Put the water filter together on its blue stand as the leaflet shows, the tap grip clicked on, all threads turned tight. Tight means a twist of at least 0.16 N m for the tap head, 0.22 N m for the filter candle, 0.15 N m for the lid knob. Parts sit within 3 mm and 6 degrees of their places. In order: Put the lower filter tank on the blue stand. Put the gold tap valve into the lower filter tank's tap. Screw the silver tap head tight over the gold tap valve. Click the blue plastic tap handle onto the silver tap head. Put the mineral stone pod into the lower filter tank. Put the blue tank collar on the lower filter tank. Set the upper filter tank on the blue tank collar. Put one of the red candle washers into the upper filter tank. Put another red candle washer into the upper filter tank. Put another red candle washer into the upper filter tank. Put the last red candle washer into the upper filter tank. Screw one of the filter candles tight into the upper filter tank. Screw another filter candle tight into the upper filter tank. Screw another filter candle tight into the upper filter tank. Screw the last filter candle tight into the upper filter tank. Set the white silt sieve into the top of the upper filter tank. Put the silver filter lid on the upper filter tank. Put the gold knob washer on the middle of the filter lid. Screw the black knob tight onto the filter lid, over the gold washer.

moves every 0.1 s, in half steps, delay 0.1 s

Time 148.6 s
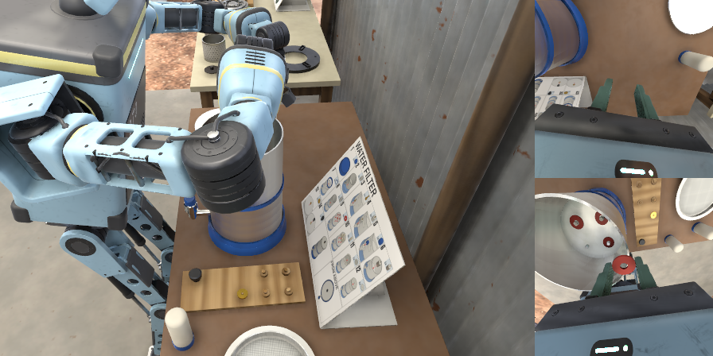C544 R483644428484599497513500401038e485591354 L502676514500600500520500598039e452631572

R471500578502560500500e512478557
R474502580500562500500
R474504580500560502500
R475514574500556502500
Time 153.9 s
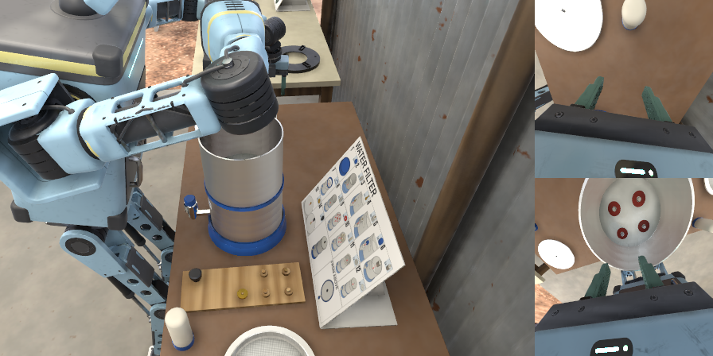C544 R473638459493600500497500400050e489582383 L501688549500600500600500495068e433625585

R502480502503438492500 L498520554500566500500
R502484500502450494500 L500518556500566500500
R502490500502466496500 L498518554500564500500
R500496500502482498500 L498518554500564500500
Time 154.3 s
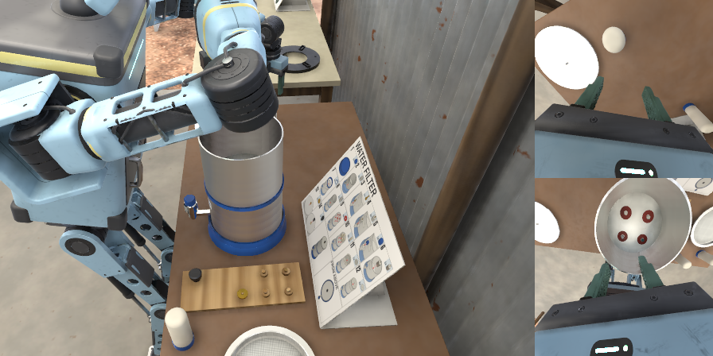C544 R473633459500600499545499411050e489582384 L501693563500600500582500443068e429623587

R500498500 L498518552500562500500
R500500500 L499518546500554500500
L499518540500546500500
L500522530500538500500
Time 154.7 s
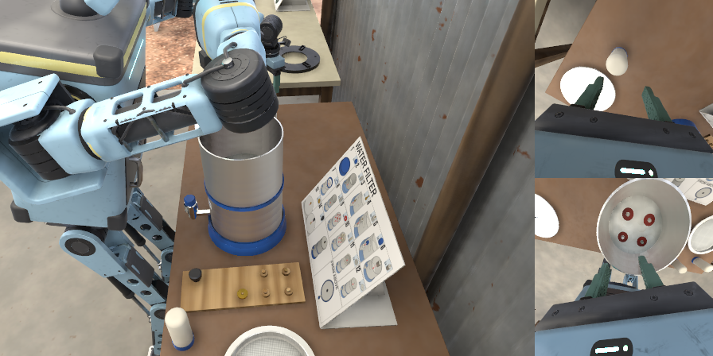C544 R473633459500600500549500413050e489582384 L500697574500600500551500414068e427623588

L500526522500528500500
L499526514500516500500
L501522508500508500500
hold
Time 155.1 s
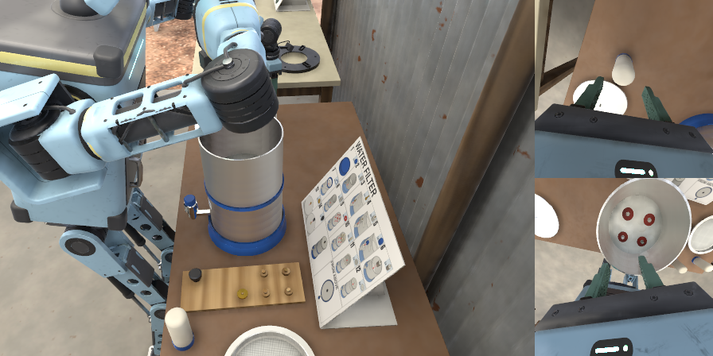C544 R473633459500600500549500413050e489582384 L500702578500600500535500406068e427624588

L500502500
hold
L500500500
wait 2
L504522502502500498500
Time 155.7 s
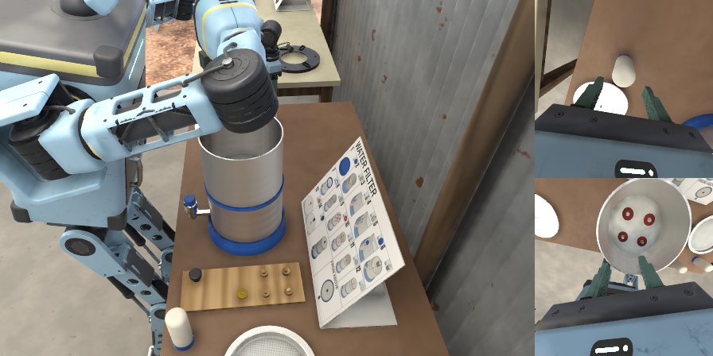C544 R473633459500600500549500413050e489582384 L500704578500600500534500406068e427625588

L506544504
L502556502
L500556502
L500546502
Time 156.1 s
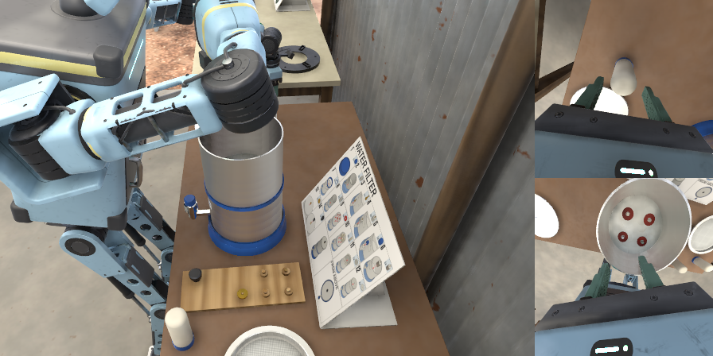C544 R473633459500600500549500413050e489582384 L501711579500600500534500406068e429628586

L500532500e510508493
L500514500
L500504500
hold
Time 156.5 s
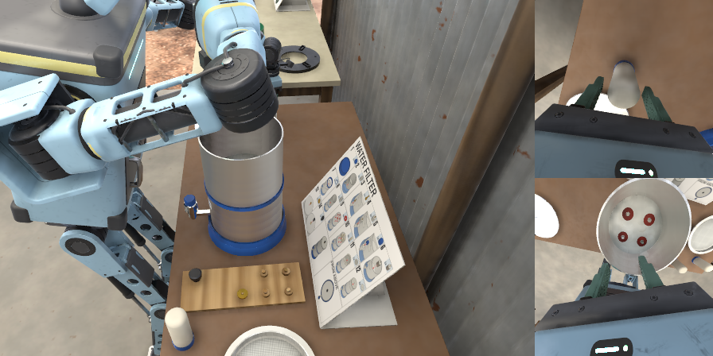C544 R473633459500600500549500413050e489582384 L501719579500600500534500406068e431630585

L500500500500502500460
L500498500500502500460
L500498500500500500460
L500500500500498500460
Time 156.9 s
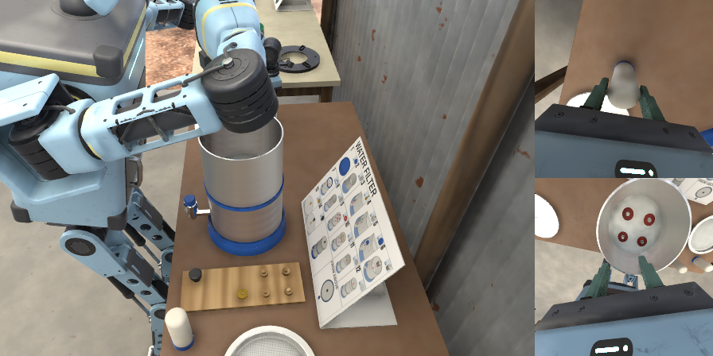C544 R473633459500600500549500413050e489582384 L501719579500600500533500406048e431631585

L500500500500500500490
L500500500500500500490
L500500500500500500490
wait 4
L500474500
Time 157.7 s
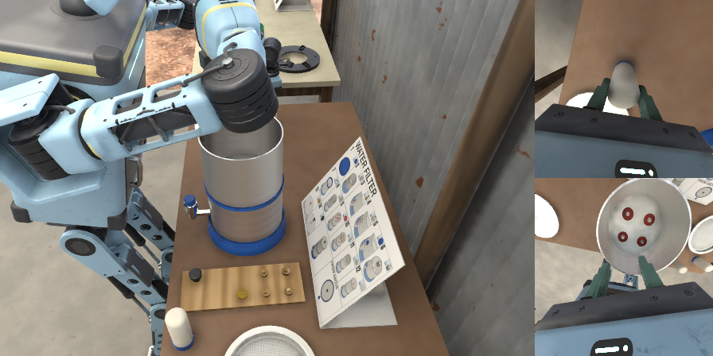C544 R473633459500600500549500413050e489582384 L501719579500600500533500406047e431631585

L500444496
L501414482
L499398464
L500392446
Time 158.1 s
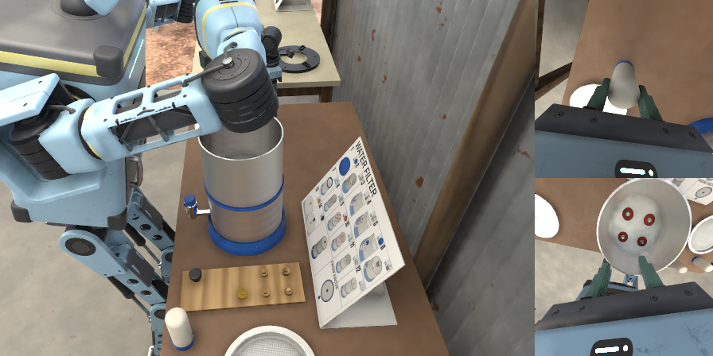C544 R473633460500600500549500413050e489582384 L501705576501600500533500406047e428626587

L499398430
L499400424
L499398424
L499398424e524476494
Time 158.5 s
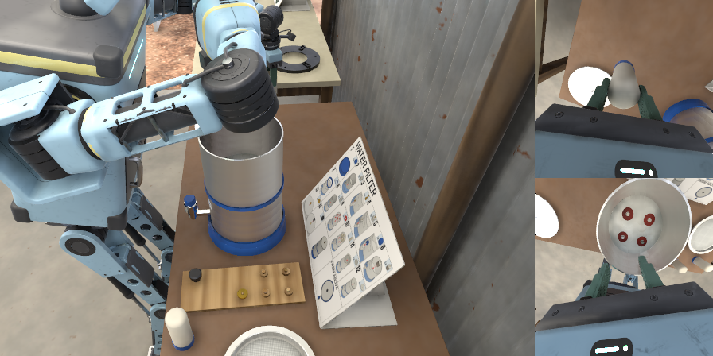C544 R473633459500600500549500413050e489582384 L501682561501600501533500406047e427620588

L501400424e531478492
L501406426e537482487
L499416432
L500430448
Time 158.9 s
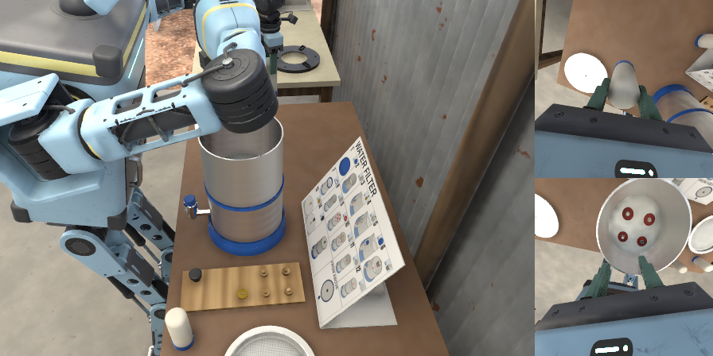C544 R473633459500600500549500413050e489582384 L500661545501600501533500406047e434616587

L499454464
L499476482
L500492494
hold
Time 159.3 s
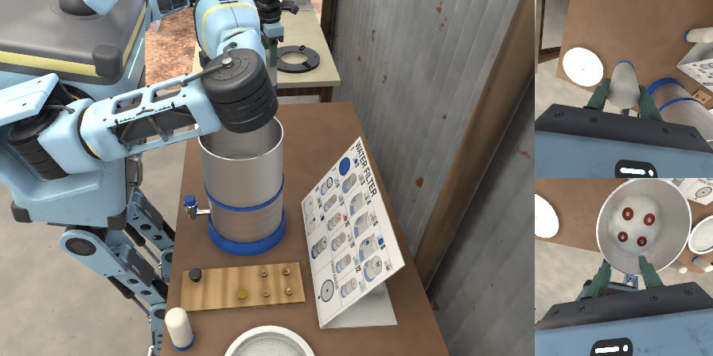C544 R473633459500600500549500413050e488582384 L500653539500600500533500406047e439614584

hold
B499500497
B496502488
B493504474
B490506460
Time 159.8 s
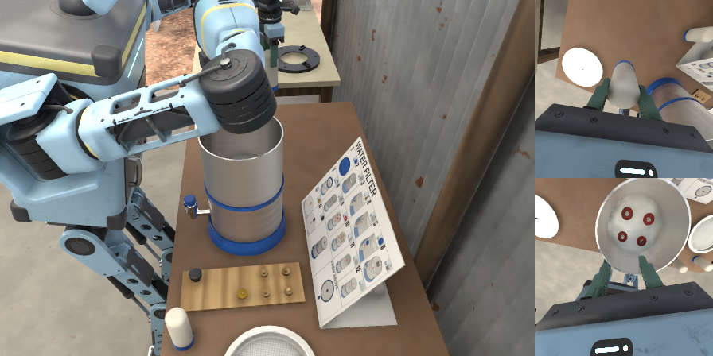C544 R473633458500600500548500412050e487582383 L501653538500600500532500405047e440614584

B486508449
B484509440
B482510433
B481511427
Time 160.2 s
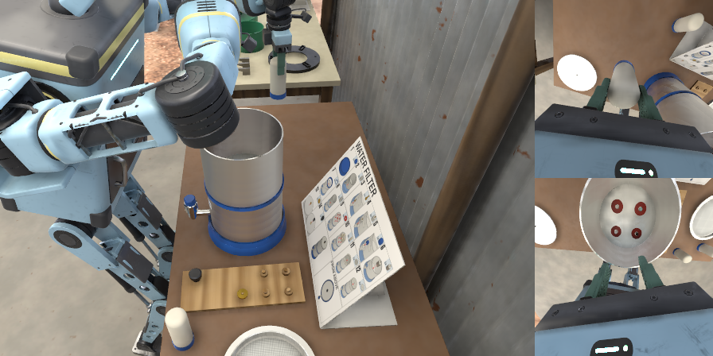C544 R468633451500600500534500406050e471582374 L507653525500600500518500402047e454614579

B480512425
B481512426
B482511430
B483510436
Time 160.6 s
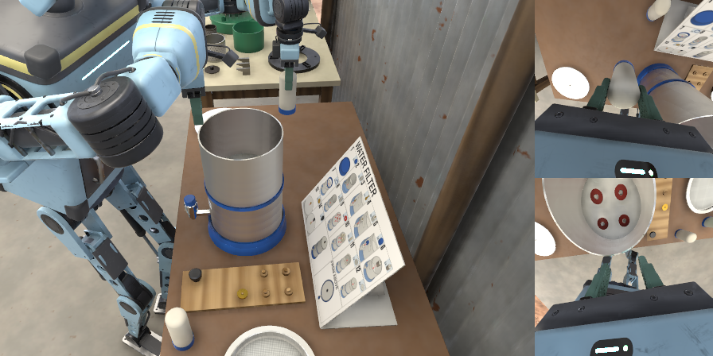C544 R458633440500600500512500401050e444582365 L513653504500600500495500400047e474614569

B485509443
B488507454
B491505466
B494503480
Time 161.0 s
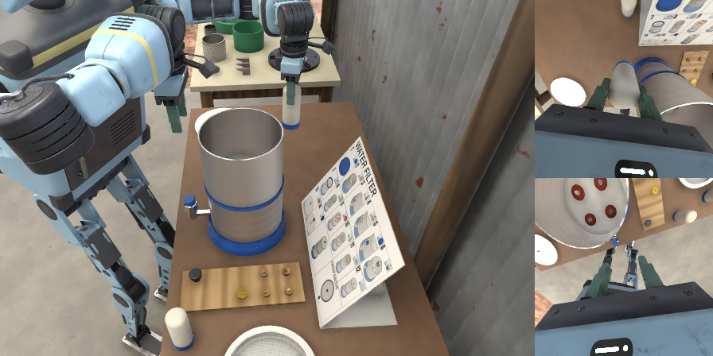C544 R450633434500600500495500400050e422582362 L515653487501600500478500402047e487614557

B498501492
hold
hold
hold
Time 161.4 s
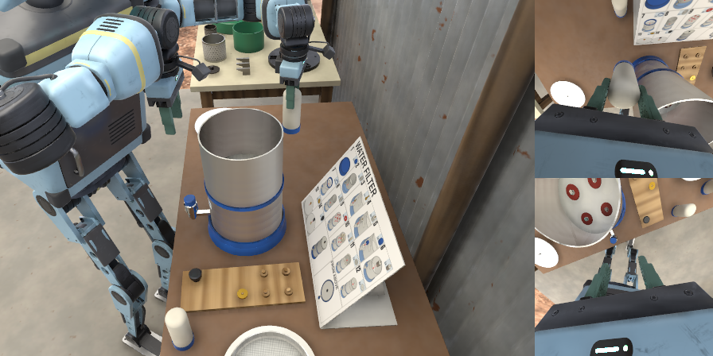C544 R448633433500600500491500400050e418582362 L515653483501600500474500403047e490614555

hold
R498502498 L498494500
R492510478 L498474498
R487522455500498500500 L496450496500502500500
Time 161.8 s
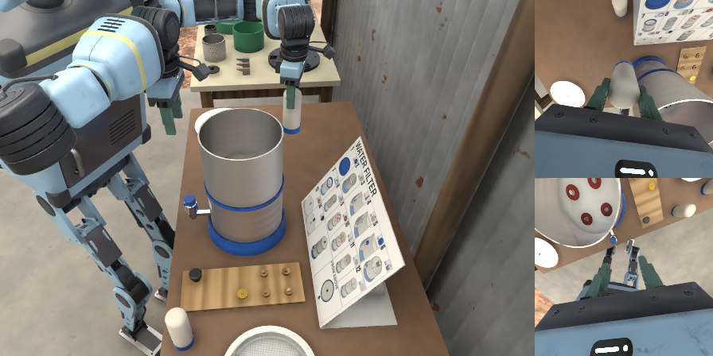C544 R448633432500600500491500400050e418582361 L515653483501600500474500403047e490614555

R479534427 L487420493500504500500e509466487
R471542408500496500500 L477402488500506500500e509444487
R467546398 L463396481500510500500e509428481
R467548398500496500500 L450406473500516500500e506426477
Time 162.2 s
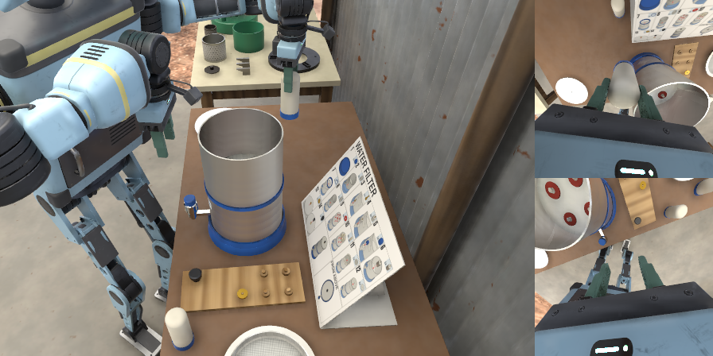C544 R444639421500600500492500400050e409587349 L513640482501600500472500404047e492607553

R469548404 L429440463500522502500e504434478
R472542412500498500500 L412474452500526502500e506450472
R479532431500498500500 L404494449500528500500e511470461
R485522451 L402498449500530500500e515480451
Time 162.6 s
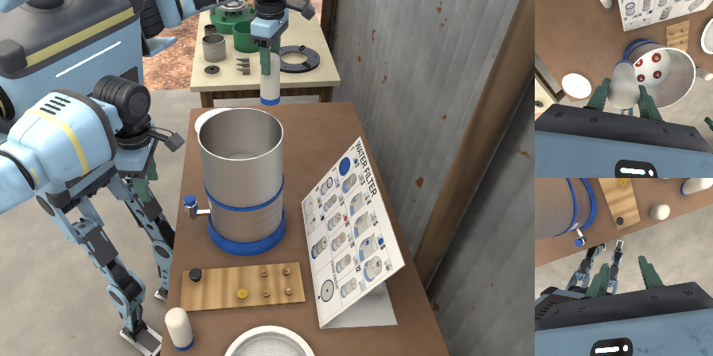C544 R437650397500600500495500400050e391595334 L497623474500600500457500410047e493593547

R492512474 L402504449500530502500e516482441
L408514450500528502500
L431548463500520502500
L458580477498512502500
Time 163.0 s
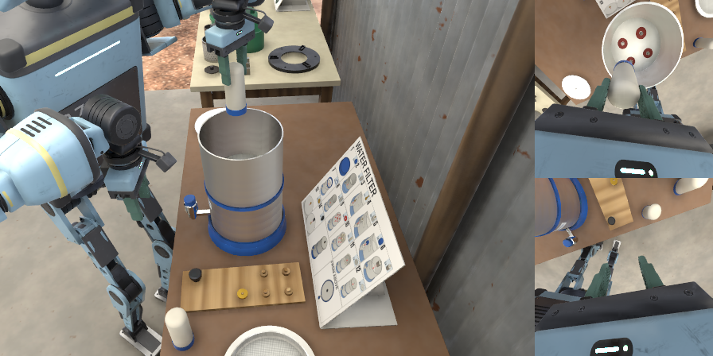C544 R434653390500600500496500400050e385597331 L476624463501600500438501421047e496589535

L481592491498506500500
L494586498
L500570500e502532504
L500556500e502524504
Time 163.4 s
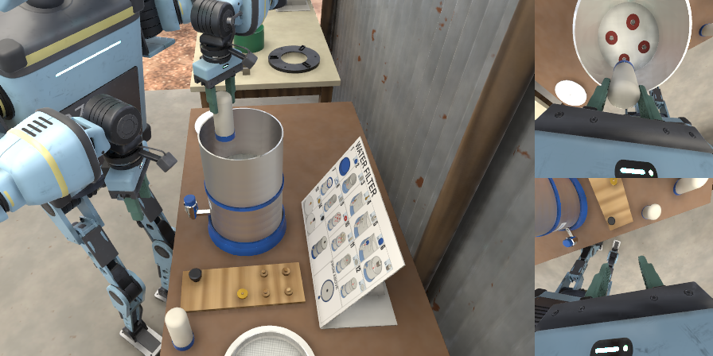C544 R435653390500600500496500400050e385597331 L470641460500600500434500425047e498598532

L500540500e500518502
L500528500
R500500500500498500500 L500512500
hold
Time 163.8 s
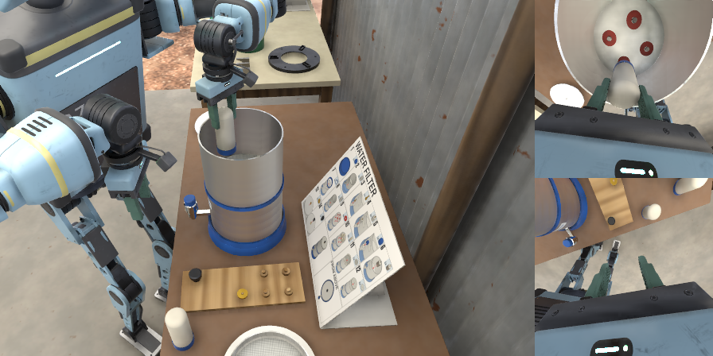C544 R435653390500600500496500400050e385597331 L470652460501600499434500425047e499602532

hold
hold
hold
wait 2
L502520500
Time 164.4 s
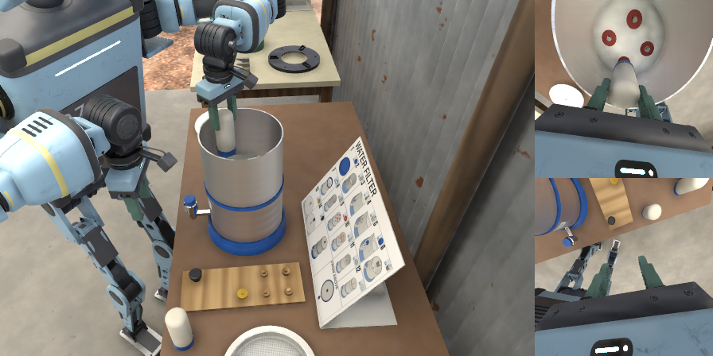C544 R435653390500600500497500400050e385598331 L470653460500600500434500425047e499602532

L504540500
R500500500 L504546500
L504540498
L502530500
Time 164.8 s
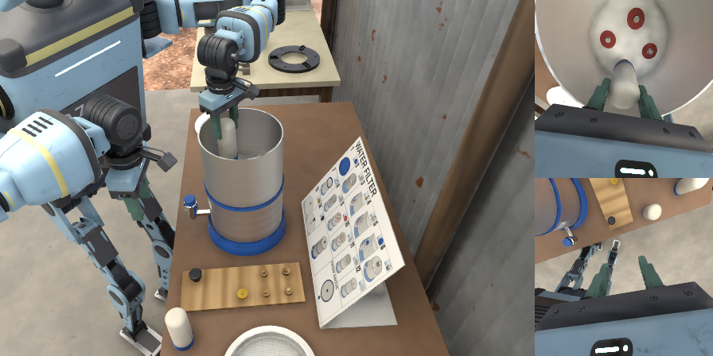C544 R435653390500600500497500400050e385598331 L471660460500600500434500425047e499606532

L500520500
L500516500
L500514500
L500510500
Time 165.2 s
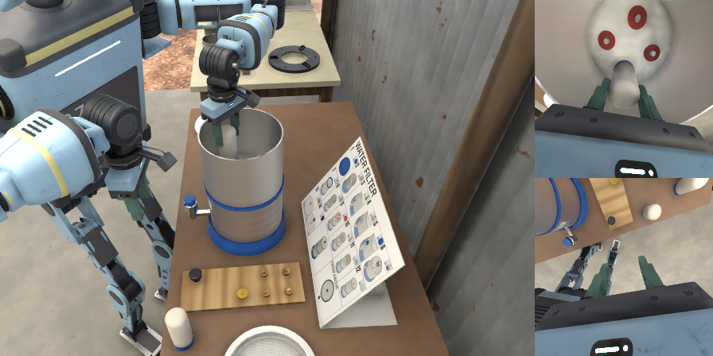C544 R434653390500600500497500400050e385597331 L471666460500600500434500425047e499609533

L500508500
hold
hold
L500502500500542500500
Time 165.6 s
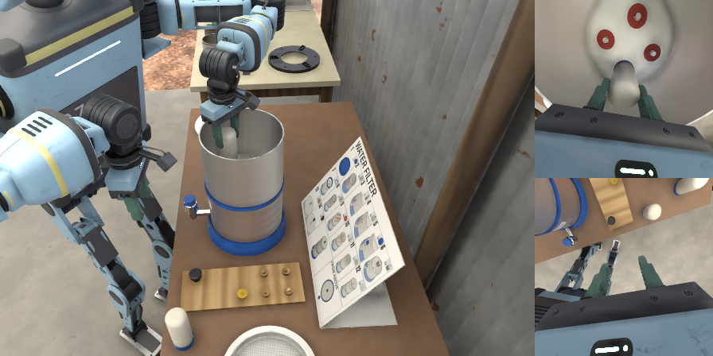C544 R434653390500600500497500400050e385597331 L471667460500600500434500425047e499610532

L500502498500582502500e502494498
L500502498500596502500
L498502498502598502500
L498502498502598502500
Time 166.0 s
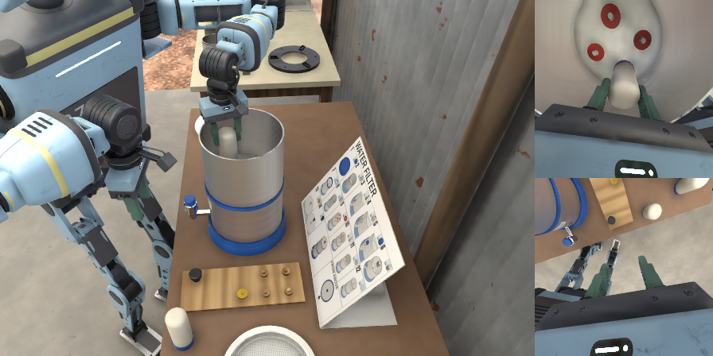C544 R434653390500600500497500400050e385598331 L471667459500600500407500464047e499609532

L498502500502592502500e500494498
L500502500502558502500
L500502500
hold
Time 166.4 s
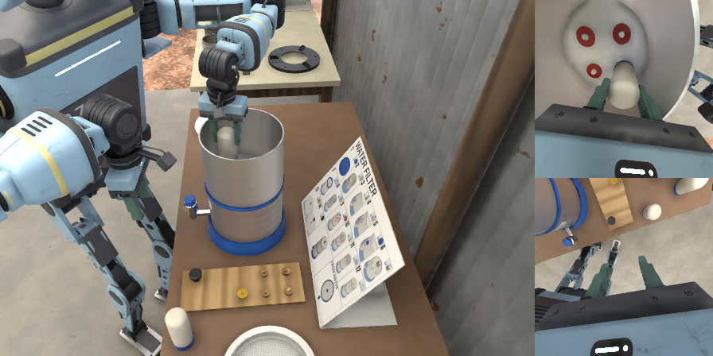C544 R434653390500600500497500400050e385597331 L471667459500600499403501525047e499608532

hold
L500504500502500502510
L500504500502500502507
L500502500
hold
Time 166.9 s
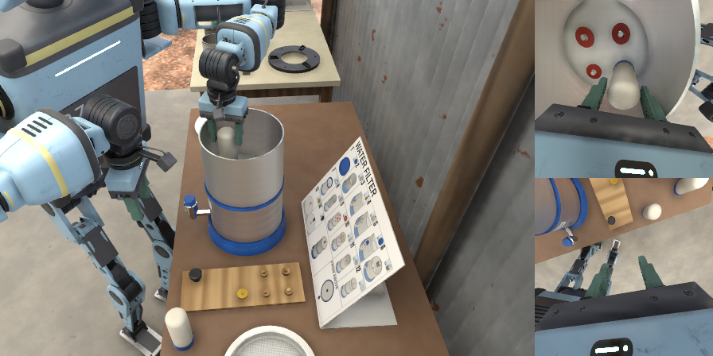C544 R434653390500600500497500400050e385598331 L471668459500600500403500525054e499609532

L500498500500492500500
L500500500500450498500
L500500500500406498500
L500500500500388500500e500502502
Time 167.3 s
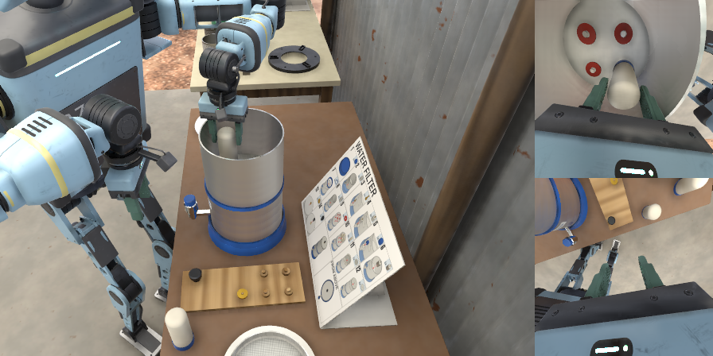C544 R434653390500600500497500400050e385598331 L471667459500600500400500510054e499609532

L502500502500386500500
L502500502500386500500
L500500502500388500500
L500500500500388498500e500500500
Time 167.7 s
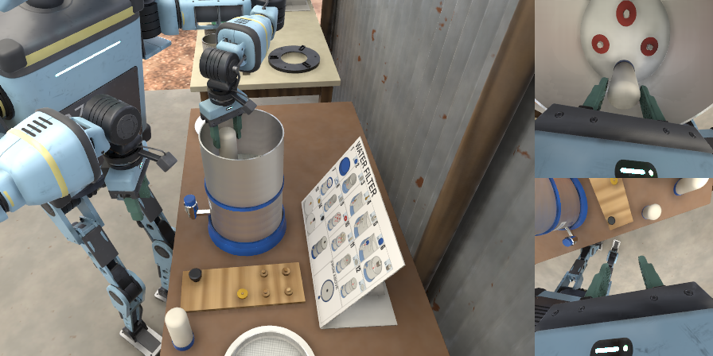C544 R434653390500600500497500400050e385598331 L471667460500600500427500431054e499610532

L500498500500388498500
L498498500500388500500
L498500502500386500500
L500500502500386500500e500500500
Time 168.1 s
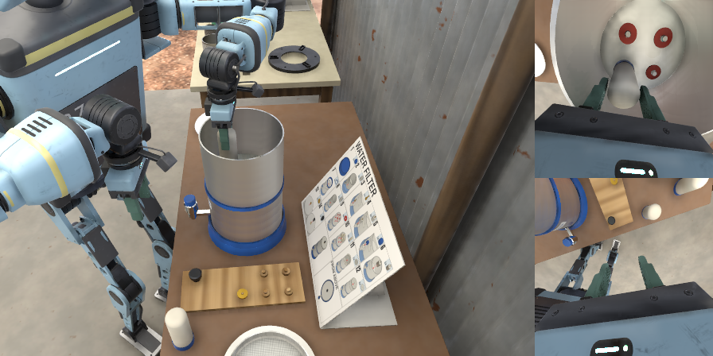C544 R434653390500600500497500400050e385597331 L471667460500600500504500400054e498611533

L500500500500386500500
L500500500500386500500
L498500500500388498500
L498500500500388498500e500502498
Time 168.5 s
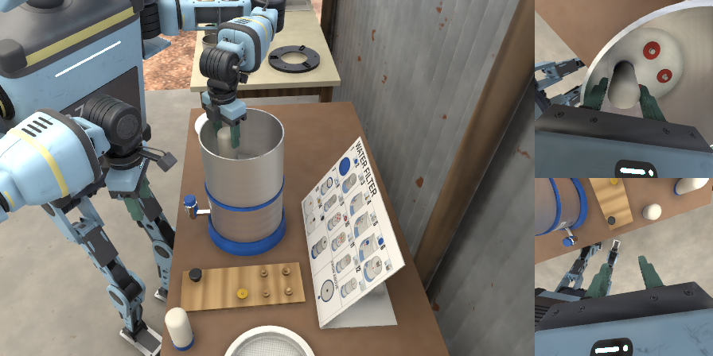C544 R434653390500600500497500400050e385598331 L471667460500600500578500437054e498612533

L500500500500386500500
L500500500500386500500
L500500500500388500500
L500500498500386500500e500500498
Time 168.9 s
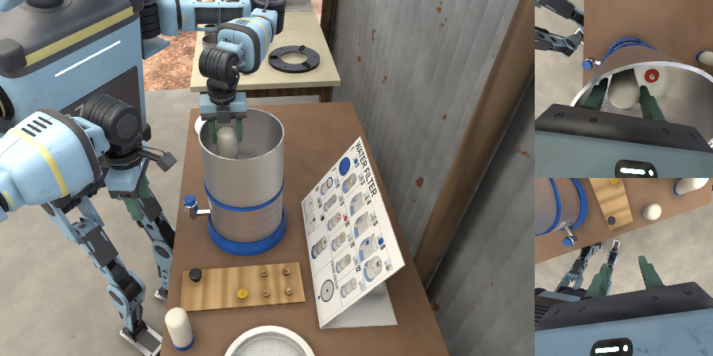C544 R434653390500600500497500400050e385598331 L471667460500600500600500507054e498613533

L500500498500386500500
L500498500500388500500
L500500500500388500500
L500500500500386498500e502502500
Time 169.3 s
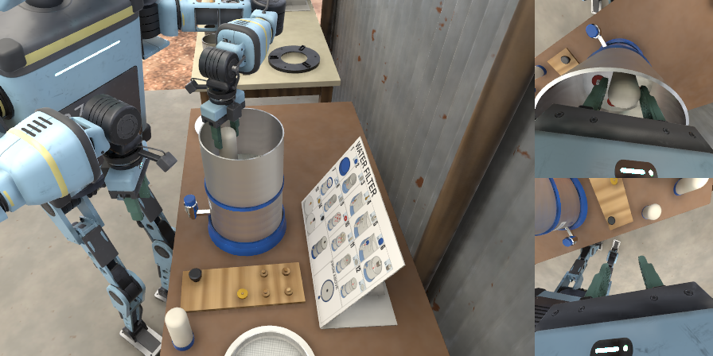C544 R434653390500600500497500400050e385597331 L471667460500600500552500585054e498614532

L500500500500386498500
L500500500500386498500
L500498500500388500500
L500500500500390500500e498502502
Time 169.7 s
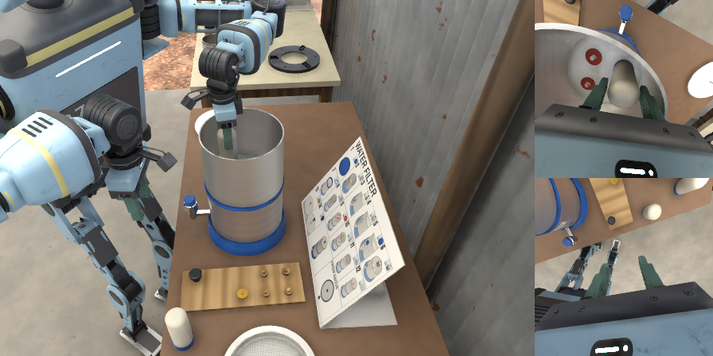C544 R434653390500600500497500400050e385598331 L471667460500600500469500595054e498615532

L500500500500424500500
L500500500500470498460
L500502500500494500460
L500500500500500500460
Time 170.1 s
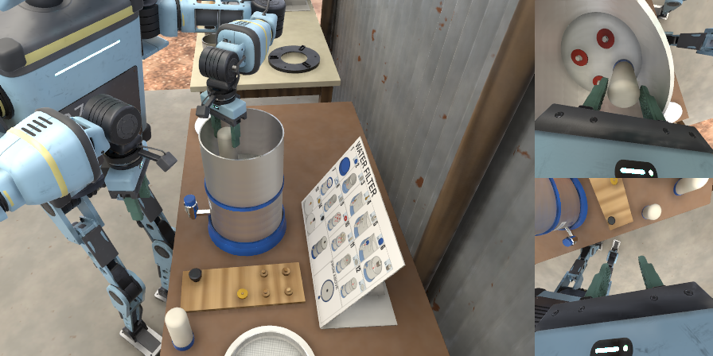C544 R434653390500600500497500400050e385597331 L471667460500600500424500565054e498615532

L500500500500502500490
L500500500500504500490
L500500500500540500490
L500500500500586502500
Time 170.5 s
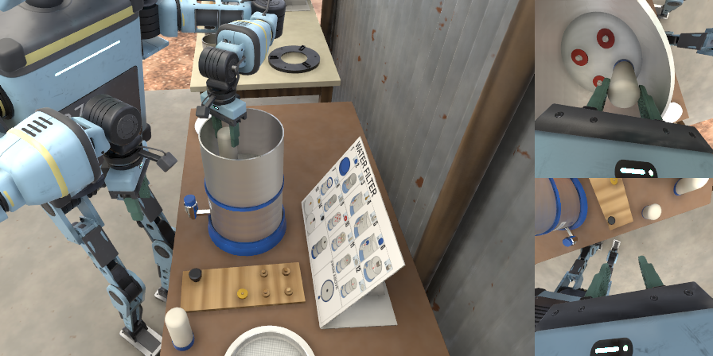C544 R434653390500600500497500400050e385597331 L471667460500600500424500565047e498615532

L500500500500610502500
L500500500500614502500e502490500
L500500500500614502500
L500500500500616502500
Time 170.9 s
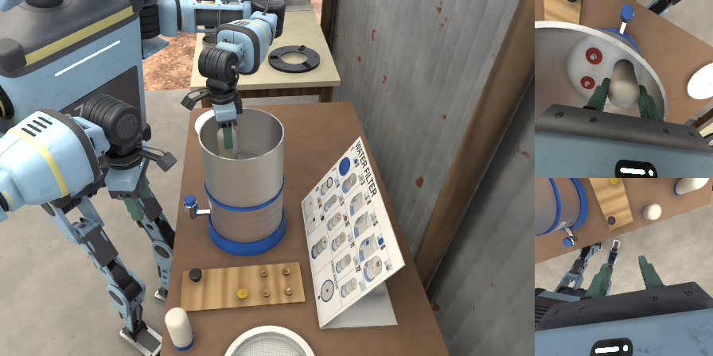C544 R434653390500600500497500400050e385598331 L471667460501600500488500599047e498614532

L500500500502616502500
L500500500502616502500e502492498
L500500500502616502500
L500500500504616502500
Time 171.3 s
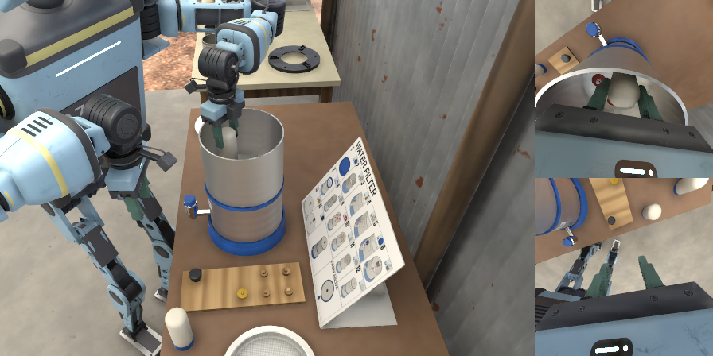C544 R434653390500600500497500400050e385598331 L471667460501600499568500573047e498613533

L500500500504614502500
L500500500504614502500e502490496
L500500500502616502500
L500500500502616500500
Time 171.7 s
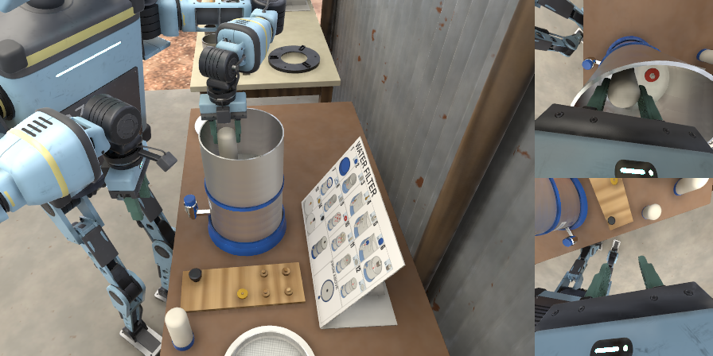C544 R434653390500600500497500400050e385598331 L471667460500600499600500495047e498612533

L500500500502616500500
L500500500502616500500e502490494
L500500500502616500500
L500500500502616500500
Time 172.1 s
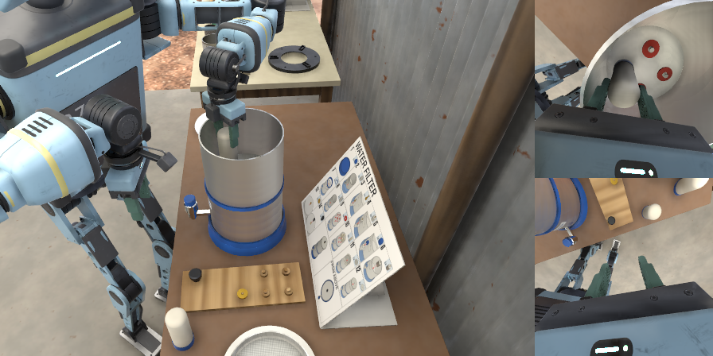C544 R435653390500600500497500400050e385598331 L471667460500600499560499420047e498611533

L500500500502614500500
L500500500502614500500e502492494
L500500500502616500500
L500500500502616500500
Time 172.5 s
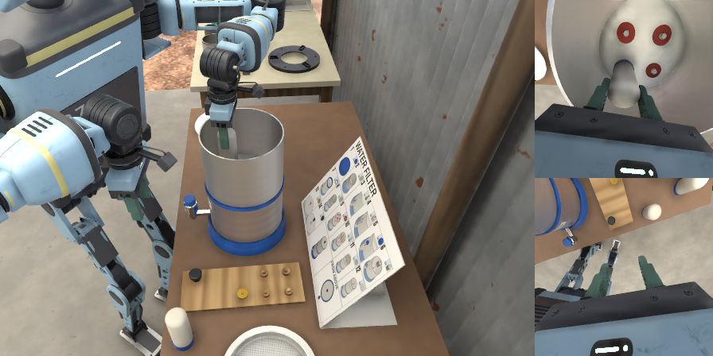C544 R435653390500600500497500400050e385598331 L471667460499600499478499402047e499610533

L500500500502616498500
L500500500502614498500e500492496
L500500500502616500500
L500500500502614500500
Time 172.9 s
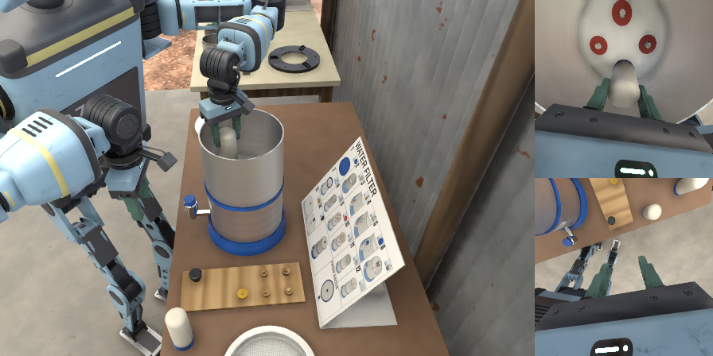C544 R434653390500600500497500400050e385598331 L471667460499600499411499454047e499610533

L500500500500576498500
L500500500500530498500
hold
hold
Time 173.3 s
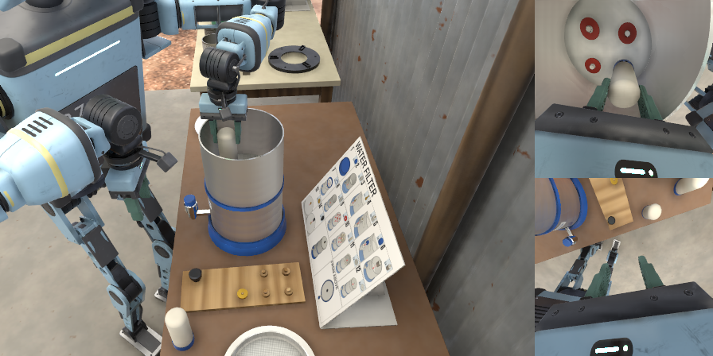C544 R435653390500600500497500400050e385597331 L471667460500600500400500508047e498609532

L500500500500500498510
L500500500500500498507
L500500500500496500500
L500500500500460500500e502494498
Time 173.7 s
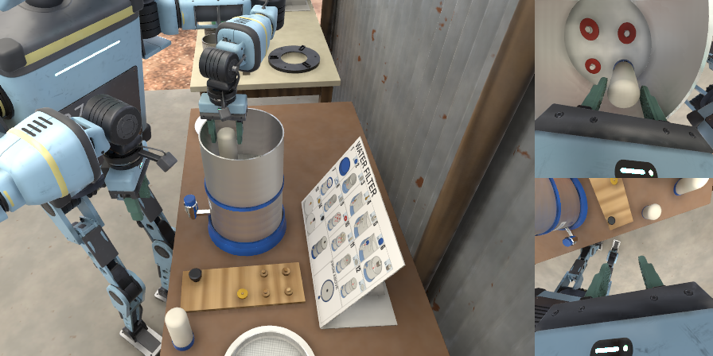C544 R434653390500600500497500400050e385597331 L471667460500600500400500509057e498609532

L500500500500414498500
L500498500500390498500
L500498500500384500500
L500500502500384500500
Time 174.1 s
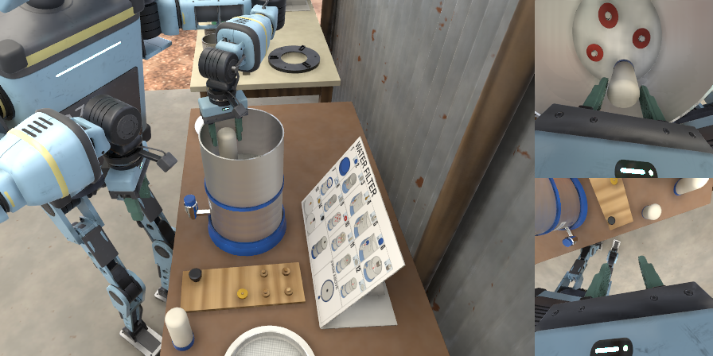C544 R435653390500600500497500400050e385598331 L471667460500600500410500457054e499609532

L500500500500384500500e500500500
L500500500500382498500
L500500500500384498500
L500500500500384500500
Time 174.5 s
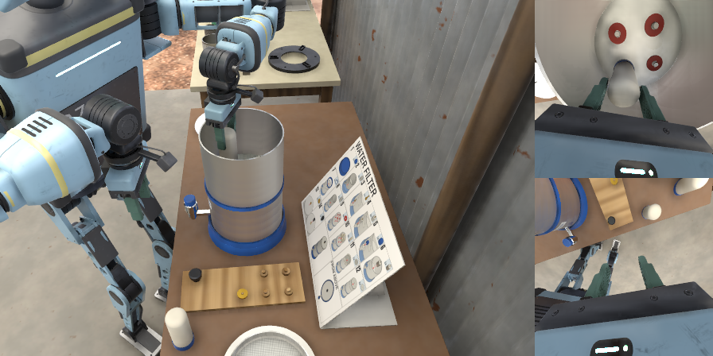C544 R434653390500600500497500400050e385598331 L471667460500600500476500403054e499610532

L500500500500384500500e500502500
L500502500500384500500
L500500500500384500500
L500500500500384500500
